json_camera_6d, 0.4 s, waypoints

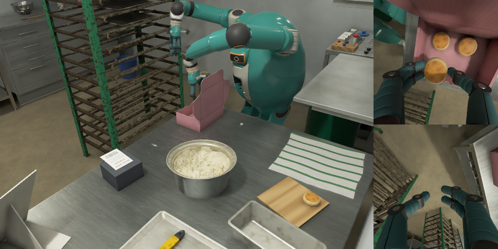R -77 -401 1699, -12 88 47, 39 47 -79, 22, tips 0 -20 145, 12 18 146, -12 18 146. L 65 -139 1520, 24 79 56, -48 60 -64, 43, tips 0 31 145, 12 -27 146, -12 -30 146. Base. Camera 790, -4 -85 -53
{"right": {"position": [-0.077, -0.401, 1.699], "rotation": [0.911, -0.086, 0.402, 0.392, 0.475, -0.788], "gripper": 0.022, "thumb": [0.000, -0.020, 0.145], "index": [0.012, 0.018, 0.146], "middle": [-0.012, 0.018, 0.146]}, "left": {"position": [0.065, -0.139, 1.520], "rotation": [0.842, 0.119, -0.526, -0.483, 0.598, -0.639], "gripper": 0.043, "thumb": [0.000, 0.031, 0.145], "index": [0.012, -0.027, 0.146], "middle": [-0.012, -0.030, 0.146]}, "base": [0.000, 0.000, 0.000]}

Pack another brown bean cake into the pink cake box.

{"right": {"position": [-0.078, -0.401, 1.699], "rotation": [0.911, -0.086, 0.402, 0.393, 0.474, -0.788], "gripper": 0.022, "thumb": [0.000, -0.020, 0.145], "index": [0.012, 0.019, 0.146], "middle": [-0.012, 0.019, 0.146]}, "left": {"position": [0.069, -0.095, 1.551], "rotation": [0.842, 0.118, -0.527, -0.484, 0.598, -0.639], "gripper": 0.028, "thumb": [0.000, 0.027, 0.144], "index": [0.012, -0.026, 0.145], "middle": [-0.012, -0.025, 0.145]}, "base": [0.000, 0.000, 0.000]}
